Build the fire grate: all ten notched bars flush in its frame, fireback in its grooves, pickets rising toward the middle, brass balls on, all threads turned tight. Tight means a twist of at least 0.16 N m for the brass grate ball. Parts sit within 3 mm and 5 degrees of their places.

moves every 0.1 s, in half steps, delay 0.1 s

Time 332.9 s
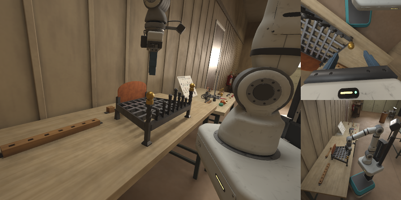C515 R502510379499600500504500400080e578412340

hold
hold
hold
hold
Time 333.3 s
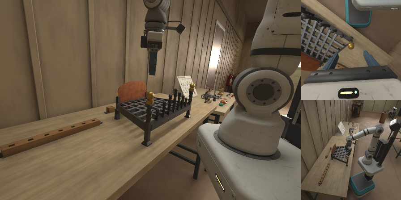C515 R502510379499600500504500400080e578412340

hold
hold
hold
hold
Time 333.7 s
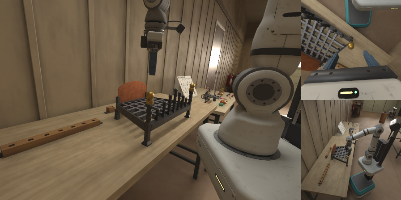C515 R502510379499600500504500400080e578412340

done
